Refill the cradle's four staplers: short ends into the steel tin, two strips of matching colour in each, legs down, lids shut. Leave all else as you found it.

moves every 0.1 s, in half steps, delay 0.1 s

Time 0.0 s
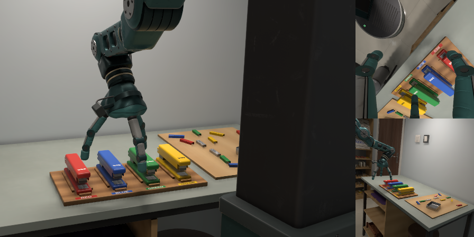C514 R471583506500600500445500584148t500416653i573542653m427542653e488500466

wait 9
R496500500
R475500494505502497500t500506500i495497500m505497500
R452500488510504493500t500512500i490494500m510494500
R422502473514508489500t500511500i490494500m510494500
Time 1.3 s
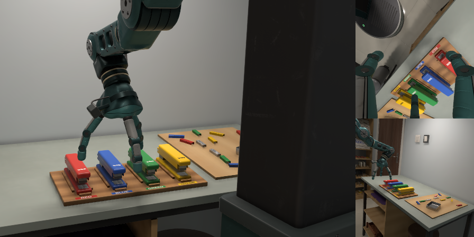C514 R468583506501600502446499584144t500420653i569540653m431540653e487500466

R399504458522514485500t500509500i491495500m509495500
R392508439528518484500t500506500i491495500m509495500
R400510422531522487500t500505500i491495500m509495500
R413510409533526491500t500505500i491495500m509495500
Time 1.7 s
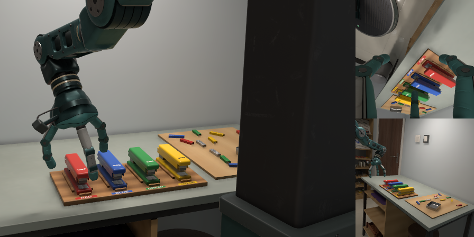C514 R447584496514597519455490588116t500432653i557533653m443533653e474499458

R426508398533530495500t500507500i491495500m509495500
R436506391532532502500t500508500i490494500m510494500
R443504388531532509500t500508500i490494500m510494500
R445502387528532515500t500508499i490494498m510494498
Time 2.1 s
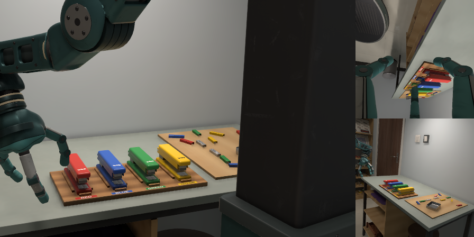C514 R432585474522590538474468591093t500441653i546526653m454526653e468506440

R447500386521534521500t500508500i490494493m510494493
R449496387514536524500t500508500i490494488m510494488
R452494388509536527500t500510498i490494486m510494486
R454492387505536529500t500512492i496498493m504498493
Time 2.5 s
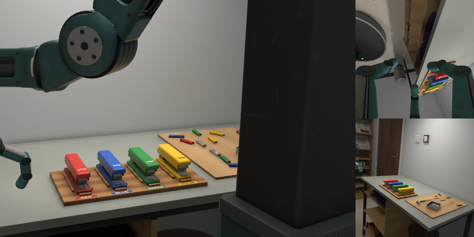C514 R420585450520587546503453588065t500451653i532518644m468518643e471513424

R456490386500538531500t500512489i497498495m503498495
R457488385493540532500t500512487
R462486385487542533500t500511495i493496495m507496495
R463484387484548535500t500498502i500500499m500500499
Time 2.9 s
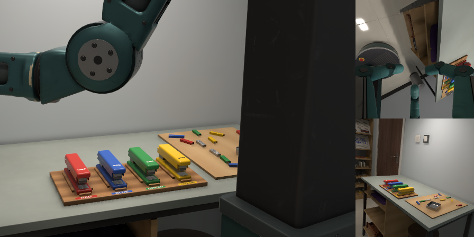C514 R410582425513591540538459582047t500467639i527516636m473516636e475516414

R466484390476550534500t500499499i501501501m499501501
R470484397471550532500t500503497i496498499m504498499
R473484408469548528500t500512494i486492493m514492493
R479490430473538522500t500500498i502501501m498501501
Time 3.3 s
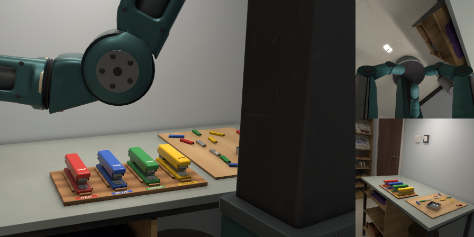C514 R403579401501598521573485567040t500470638i524514635m476514635e480519408

R488496452478524515500
R493500477488512508500i509505504m491505504
Rt500498500
R500500500
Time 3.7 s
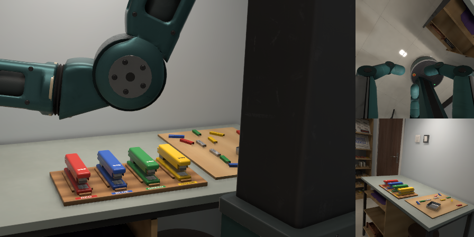C514 R400578392494599509584500555045t500469637i526515636m474515636e483520406

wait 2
B500500495
B500500487
B500500477
B500500468
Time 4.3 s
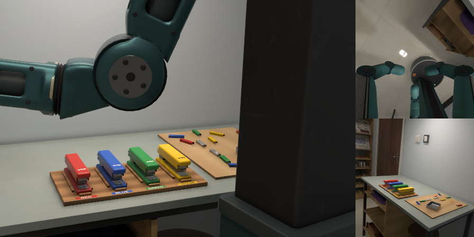C514 R400578394494599509584500554046t500468637i527516636m473516636e484520407

R501500502 B500500459
B500500451
R501500502 B500500444
B500500437
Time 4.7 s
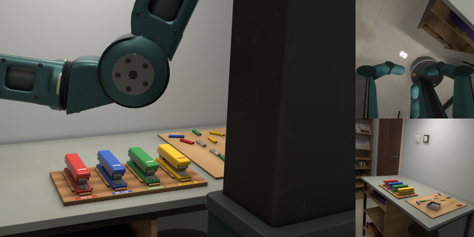C514 R401578409496599509590500544046t500468637i527516636m473516636e485520412

R501500502500502500500 B500500431
B500500426
B500500423
B500500419
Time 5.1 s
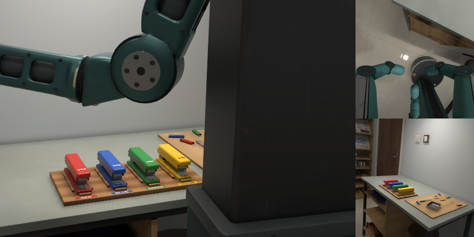C514 R406578433498599510597500524046t500468637i527516636m473516636e490520419

B500500417
R501500502 B500500417
B500500417
B500500419
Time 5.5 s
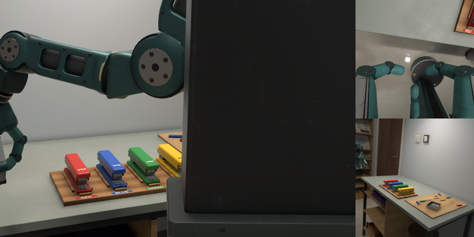C514 R420578461500599510600500500046t500468637i527516636m473516636e497520427

B500500421
B500500425
B500500429
B500500435
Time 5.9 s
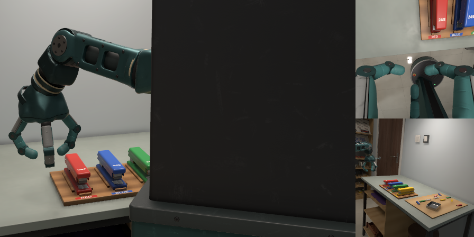C514 R438578484503599510597500476046t500468637i527516636m473516636e506520433

R499500498 B500500442
B500500449
B500500457
B500500465
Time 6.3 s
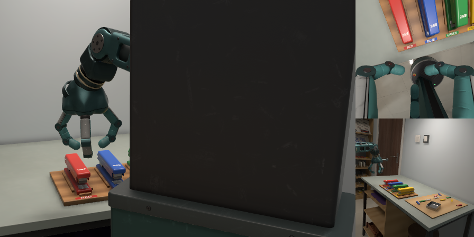C514 R456578498504599509591500460046t500468637i527516636m473516636e513520436

R497500499 B500500474
B500500483
R497498499500498500500
B504500499
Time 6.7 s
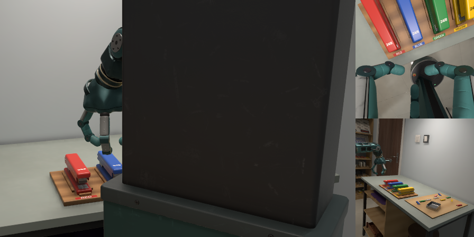C514 R464578504505599509588500452046t500468637i527516636m473516636e516520437

B512500501
B522500500
B532500500
B540500500
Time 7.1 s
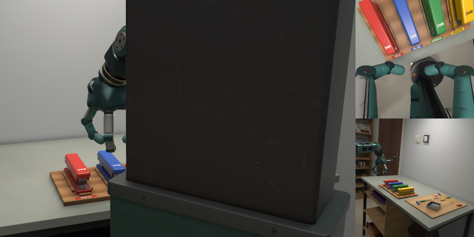C514 R466578507505599509588500453046t500468637i527516636m473516636e519520441

B548500500
B555500500
B560500500
B564500500
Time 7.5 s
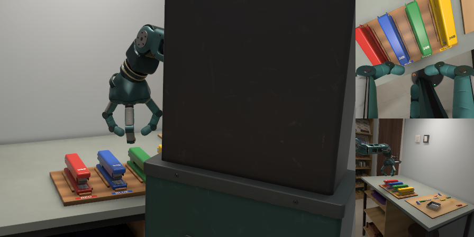C514 R476578525505599509588500453046t500468637i527516636m473516636e528520459

B568500499
B570500499
B570500500
B570500500
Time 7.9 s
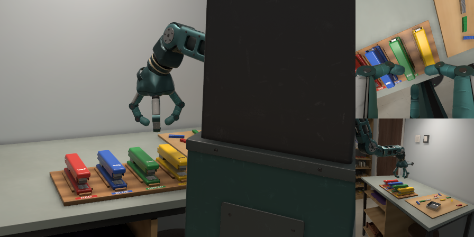C514 R490578550505599509588500452046t500468637i527516636m473516636e542520484

B568500500
B564500499
B559500499
B553500499
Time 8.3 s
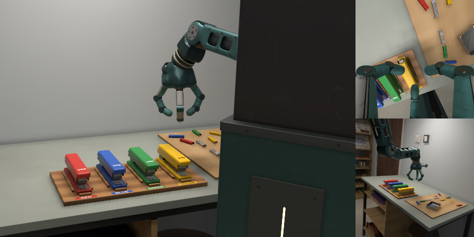C514 R504578576505599509588500452046t500468637i527516636m473516636e556520509

B545500500
B537500500
B529500500
B520500500
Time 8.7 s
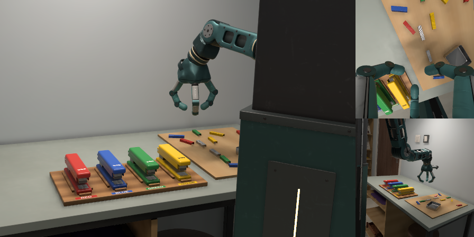C514 R514578594505600509588500452046t500468637i527516636m473516636e565520527

B510500500
B503500503
B500500511
B499500522
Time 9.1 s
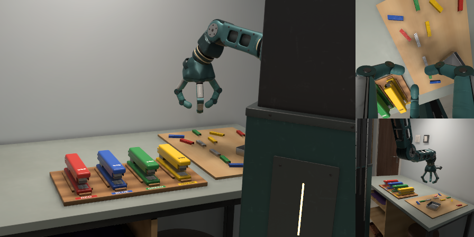C514 R516578599505600509588500452046t500468637i527516636m473516636e568520532

B499500532
R498502501 B500500542
B500500552
B500500560
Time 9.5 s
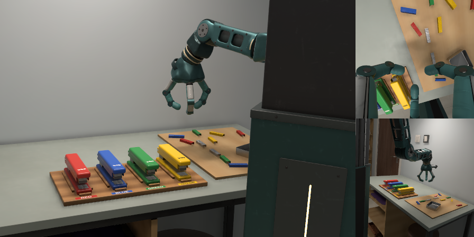C514 R507578592504599509592500460046t500468637i527516636m473516636e564520530

B500500566
B500500572
R499498498 B500500577
B500500579
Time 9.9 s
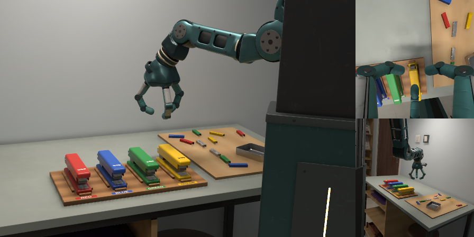C514 R488578577502599510598500479046t500468637i527516636m473516636e556520527

R500500500 B500500581
B500500581
B500500580
B500500577
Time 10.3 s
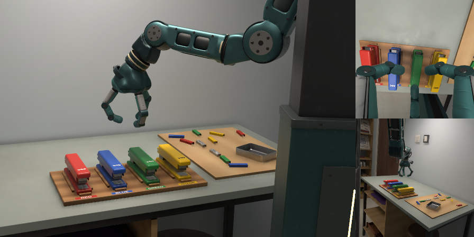C514 R469578553500599510600500502046t500468637i527516636m473516636e548520521

B500500573
B500500567
B500500560
B500500552
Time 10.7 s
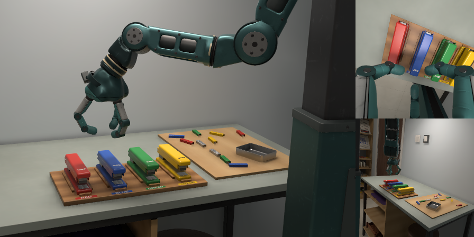C514 R458578528498599510597500524046t500468637i527516636m473516636e541520514

R501500502 B500500543
B500500534
R501500502 B500500523
B500500512
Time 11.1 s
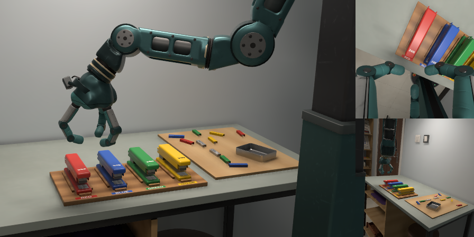C514 R454578512496599510593500537046t500468637i527516636m473516636e538520509

R502500504
hold
hold
hold
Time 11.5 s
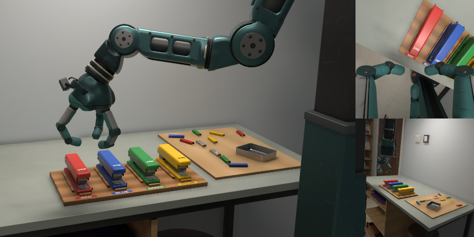C514 R453578509496599510592500539046t500468637i527516636m473516636e538520508

R504524500
R509552500499500498500
R514572502497502499500
R515578504
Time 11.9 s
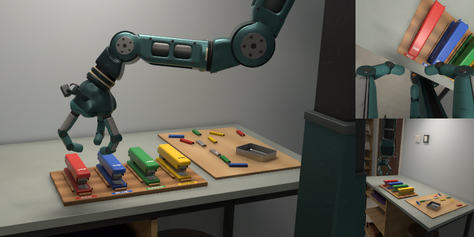C514 R454584510497600509592499539046t500468637i527516636m473516636e538520508

R506584504501500502500
R492578506504498503500
R486560516
R485538525
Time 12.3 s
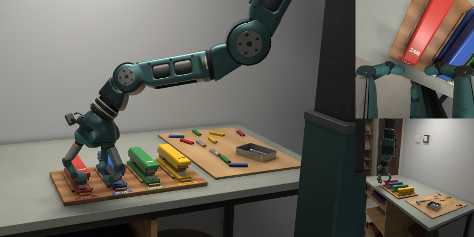C514 R455601511496599510592500539046t500468637i527516636m473516636e535519509

R490508525
R492484520
R495460513
R496438511
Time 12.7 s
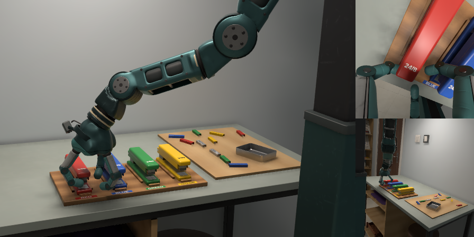C514 R453604515496599510592500539046t500468637i527516636m473516636e530516511

R495420518
R489410528
R483412542
R477418553
